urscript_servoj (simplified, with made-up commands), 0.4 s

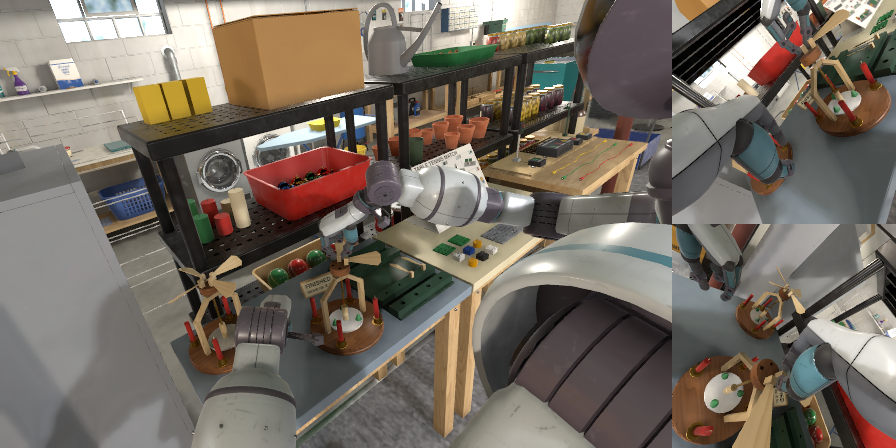R joints 82 27 -59 103 47 -72 5, 761 50 1014, 24 -9 -97, 57 82 7, 0, tips 22 46 153, 24 73 155, 9 56 79. L joints 30 49 -11 123 39 -57 6, 662 291 928, 33 2 -94, -85 45 -28, 16, tips 21 -33 153, 23 -84 155, 9 -54 93. Torso joints 485. Base. Camera 1 453 1546, 79 -42 -46, -52 -85 -11
right: servoj([1.4339, 0.4670, -1.0252, 1.8040, 0.8203, -1.2545, 0.0864])
right: rq_move(255)
right: set_thumb([0.022, 0.046, 0.153])
right: set_index([0.024, 0.073, 0.155])
right: set_middle([0.009, 0.056, 0.079])
left: servoj([0.5172, 0.8574, -0.1969, 2.1544, 0.6791, -1.0029, 0.1004])
left: rq_move(222)
left: set_thumb([0.021, -0.033, 0.153])
left: set_index([0.023, -0.084, 0.155])
left: set_middle([0.009, -0.054, 0.093])
set_torso([0.485])
set_base([0.000, 0.000, 0.0000])

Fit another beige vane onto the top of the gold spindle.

right: servoj([1.4249, 0.4204, -1.0421, 1.8434, 0.5962, -1.4327, 0.4150])
right: set_thumb([0.024, 0.056, 0.150])
right: set_index([0.026, 0.064, 0.152])
left: servoj([0.5163, 0.8572, -0.1971, 2.1539, 0.6787, -1.0021, 0.1001])
left: rq_move(221)
left: set_thumb([0.022, -0.033, 0.153])
